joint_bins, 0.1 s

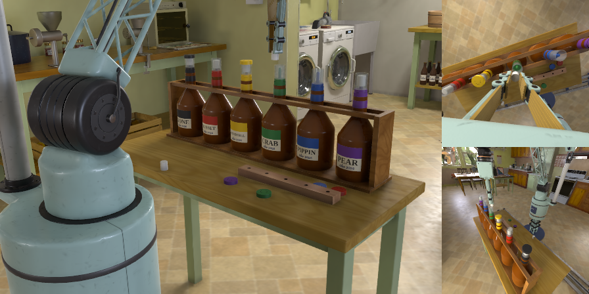R joints -13 37 75 1 69 38, 883 196 405, -1 1 -100, -44 -90 -1, 24. Torso joints 148. Camera -403 -779 586, 68 66 -32, 69 -73 -3

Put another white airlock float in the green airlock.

128 129 128 128 127 128 32 128
